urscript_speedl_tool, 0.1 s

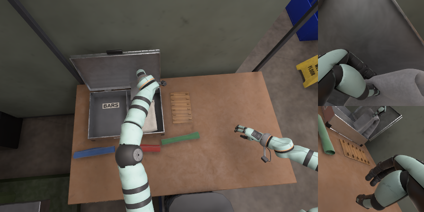R 418 929 193, -26 94 22, -71 -34 62, 28, tips 13 19 104, 18 60 105, 3 59 105. L -82 831 448, -6 99 13, 42 14 -90, 2, tips 5 -28 104, 18 -39 104, 4 -45 107. Base. Camera 1891, 0 94 35, 100 0 0

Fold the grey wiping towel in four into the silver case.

speedl(in_tool([0.000, 0.000, 0.000, 0.00, 0.00, 0.00]), a=5) # right
rq_move(166) # right
set_thumb([0.000, 0.000, 0.000]) # right
set_index([0.000, 0.000, 0.000]) # right
set_middle([0.000, 0.000, 0.000]) # right
speedl(in_tool([0.013, 0.030, 0.074, 0.00, 0.00, 0.00]), a=5) # left
rq_move(255) # left
set_thumb([0.000, 0.000, 0.000]) # left
set_index([0.000, 0.000, 0.000]) # left
set_middle([0.000, 0.000, 0.000]) # left
set_base([0.000, 0.000, 0.00])
